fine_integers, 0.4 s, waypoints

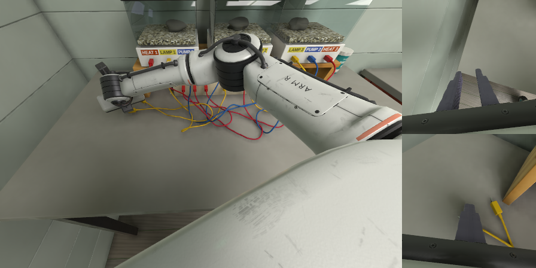R 700 25 21, 70 5 -71, 7 -100 0, 0. L 416 379 215, 38 0 -93, 0 -100 0, 30. Base. Head -27 51. Camera 137 -35 417, 56 -29 -78, -45 -89 0
70017,2517,2126,-28807,-952,-11824,0,41553,37940,21524,-30806,16,-6037,3042,0,0,0,-4716,8909

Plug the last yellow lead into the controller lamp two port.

64304,5292,1916,-28883,-822,-11730,43,41624,37933,21527,-30794,-24,-6076,3042,-14,11,0,-4711,8910
